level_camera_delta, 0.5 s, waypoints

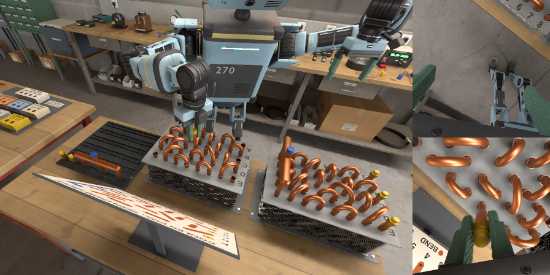R -22 422 472, 0 100 0, 77 0 64, 19. L 508 265 637, 0 100 0, -100 0 -4, 110. Base. Camera 705, 3 67 74, 100 -5 0

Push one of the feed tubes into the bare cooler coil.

R610510445499500500482 L500500500500500500500 B500500500
